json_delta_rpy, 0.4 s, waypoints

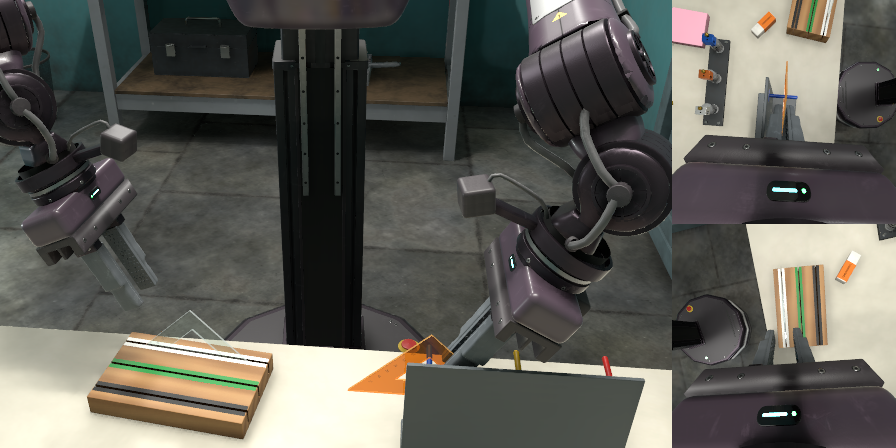R 546 -183 98, 10 43 -90, 98 -22 0, 26. L 676 123 115, -6 -49 -87, -99 11 1, 5. Camera 1145 12 548, -85 1 -53, 1 100 0

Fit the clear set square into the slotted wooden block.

{"left": {"position": {"x": 0.8, "y": 2.4, "z": 4.1}, "grip": 0.12}}
